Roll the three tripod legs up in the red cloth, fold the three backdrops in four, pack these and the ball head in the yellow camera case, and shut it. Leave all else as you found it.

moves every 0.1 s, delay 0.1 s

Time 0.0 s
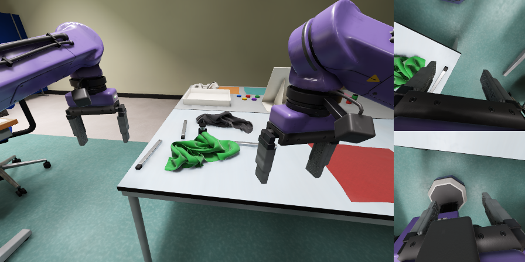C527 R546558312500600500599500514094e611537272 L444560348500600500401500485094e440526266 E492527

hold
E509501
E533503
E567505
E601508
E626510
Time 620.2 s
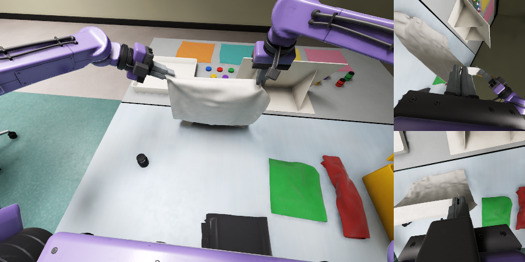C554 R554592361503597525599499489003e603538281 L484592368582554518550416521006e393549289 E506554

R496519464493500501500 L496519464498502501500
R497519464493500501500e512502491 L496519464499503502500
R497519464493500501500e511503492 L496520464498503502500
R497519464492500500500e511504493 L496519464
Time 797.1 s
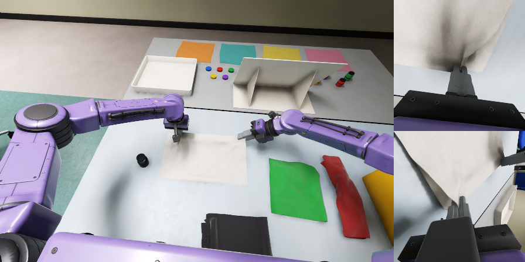C554 R551662355431571517431429517005e618582279 L484665363502598517401501510003e417582310 E506554

hold
hold
hold
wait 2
R500500499
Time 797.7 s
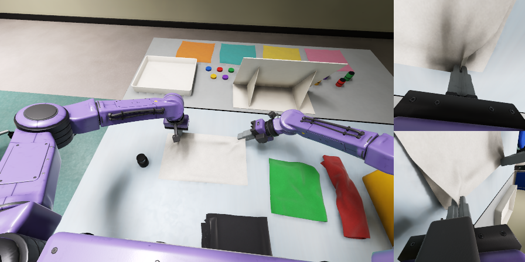C554 R551662355432571517431429517005e618582279 L484665363502598517401501510003e417582310 E506554

hold
hold
hold
hold
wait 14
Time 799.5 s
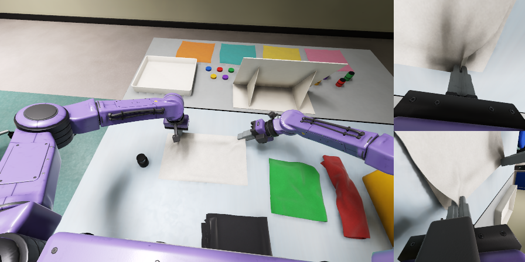C554 R551662355432571517431429517005e618582279 L484665363502598517401501510003e417582310 E506554

hold
hold
hold
hold
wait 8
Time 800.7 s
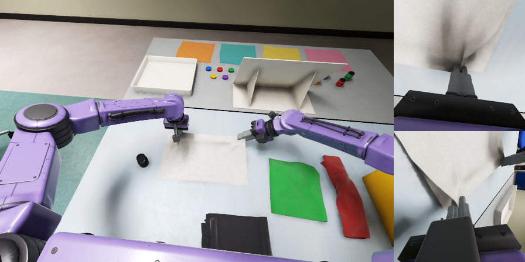C554 R551662355432571517431429517005e618582279 L484665363502598517401501510003e417582310 E506554

hold
hold
hold
hold
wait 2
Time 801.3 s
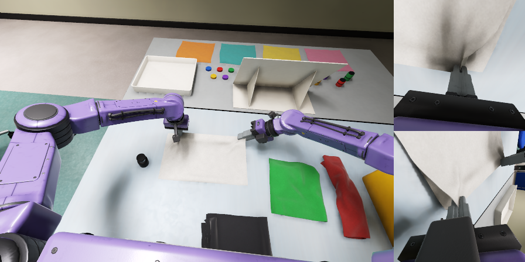C554 R551662355432571517431429517005e618582279 L484665363502598517401501510003e417582310 E506554

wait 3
L500499500500500502500
L500498499500499503500
L500495498500499506500
L500492498500499509500
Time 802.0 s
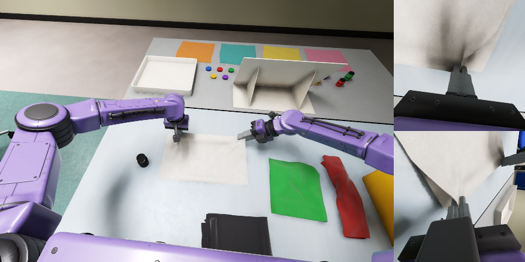C554 R551662355432571517431429517005e619582279 L484665363501598517401499510003e418581310 E506554

L501490497501499512500
L501488497501499514500
L501488497501499515500
L501488497500499515500e526491507
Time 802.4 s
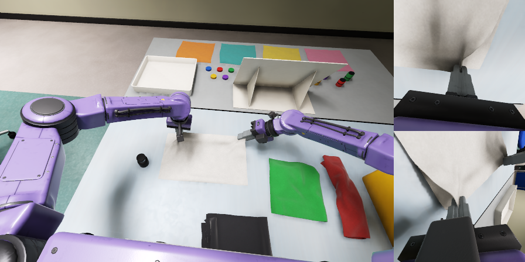C554 R551662355431571517431429517005e618582279 L485662362490598518401488509003e423578312 E506554

L501489497499499516500e528492506
L501489496499498516500e528493505
L502489496499498516500e529492504
L502489496499498515500e529494504
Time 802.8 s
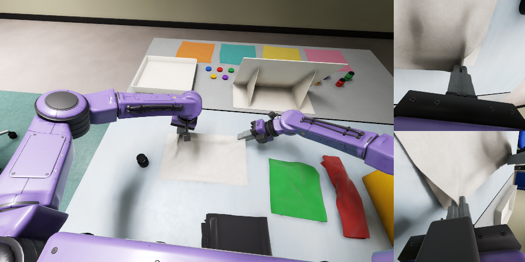C554 R551662355432571517431429517005e618582279 L485659361475595517404473508003e431576314 E506554

L502490497499499514500
L501492497499499513500
L501494498499499510500
L501496498500499507500
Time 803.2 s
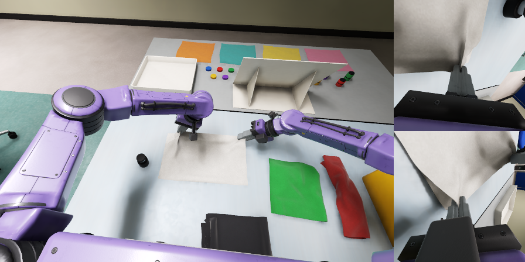C554 R551662355432571517431429517005e618582279 L485655360458589516410456507003e440573315 E506554

hold
hold
L499499500
hold
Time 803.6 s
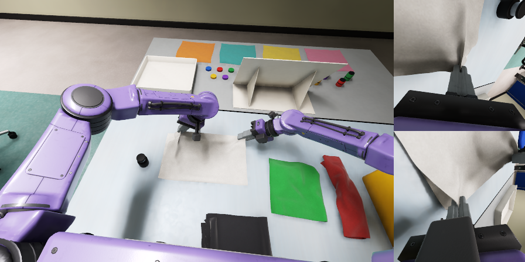C554 R551662355432571517431429517005e618582279 L486654360452587515413451506003e444573315 E506554

hold
L500500500
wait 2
L500501500
R500501500 L499503501
L499506502499500501500
R500502500500500501500 L498509502499500502500
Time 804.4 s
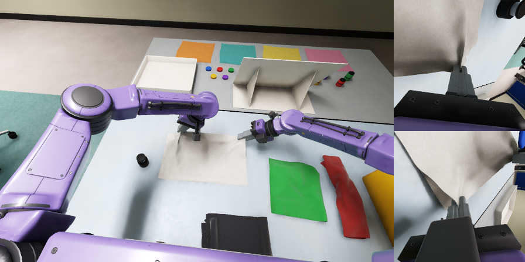C554 R551662355432571517431430517005e618582279 L486654360452587515413451506003e444573315 E506554

R500503499 L499512503
R500504499500499500500 L499514503500500502500
R500505499 L499515503500500502500
R500505499500498500500 L498515503500500502500e506513499
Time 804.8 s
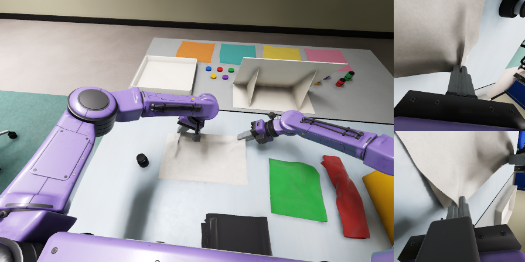C554 R551663355431570517432429517005e618583279 L485658361451586514414450506003e446575315 E506554

R500505499 L498515502e504514499
R500505500 L499515502
R500506500500499500500 L499515503
R500506499 L499515502
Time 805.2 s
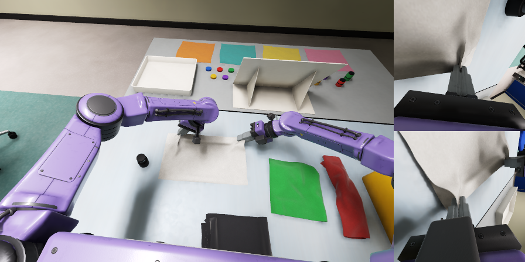C554 R551665355431570516431429516005e618584280 L485663362449585514415448506003e448580315 E506554

R500505499500499500500 L499514502
R501504499 L500513501
R501504500 L500509501
L500506501
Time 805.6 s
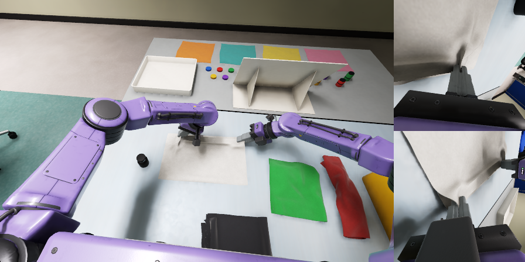C554 R551667355431570515431429515005e617585280 L485668362449585514415448506003e449583314 E506554

hold
L499502500
hold
hold
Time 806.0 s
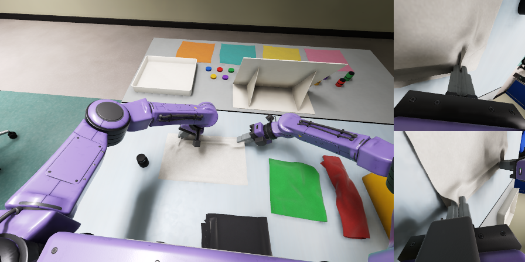C554 R551668355430570515431429515005e617586280 L485669363449585514415448506003e450584314 E506554

hold
R500500500500499500510 L498499500500500501505
R500499500500499500512 L497498500500500501518
L495496500
R501499499 L493497500500500500513
